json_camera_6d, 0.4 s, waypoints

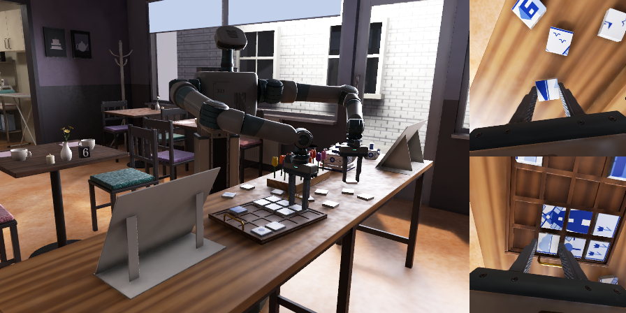R 247 184 1410, -1 97 23, -65 -18 74, 54. L 563 112 1758, -1 97 22, -100 -1 1, 51. Base. Camera 1276, 1 -97 -23
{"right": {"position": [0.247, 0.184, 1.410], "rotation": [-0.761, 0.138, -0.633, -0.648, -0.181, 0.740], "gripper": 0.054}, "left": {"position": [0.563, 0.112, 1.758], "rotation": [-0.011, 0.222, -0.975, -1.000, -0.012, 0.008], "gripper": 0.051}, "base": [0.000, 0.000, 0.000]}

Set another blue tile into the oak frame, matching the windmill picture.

{"right": {"position": [0.185, 0.140, 1.392], "rotation": [-0.701, 0.151, -0.697, -0.713, -0.166, 0.681], "gripper": 0.068}, "left": {"position": [0.467, 0.088, 1.666], "rotation": [-0.452, 0.193, -0.871, -0.892, -0.111, 0.438], "gripper": 0.042}, "base": [0.000, 0.000, 0.000]}
